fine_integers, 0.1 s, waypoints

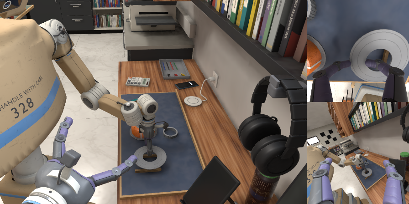R 377 -229 510, 16 98 -7, 91 -17 -39, 126, tips 0 -74 146, 0 74 147. L 396 237 60, 1 0 -100, 33 -94 0, 31, tips 0 25 130, 0 -23 131. Base. Camera 532 -587 850, -12 83 -54, 99 15 1
37727,-22890,51016,-15221,-8429,-10025,12610,0,-7438,14612,0,7364,14674,39643,23684,6017,-30955,-5224,-104,3144,0,2474,13044,0,-2330,13072,0,0,0

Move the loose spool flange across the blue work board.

37751,-22891,50990,-15234,-8432,-10032,12610,0,-7436,14613,0,7360,14675,38907,23189,5974,-31101,-4639,42,1645,0,1374,12449,0,-725,12264,35,-62,-8
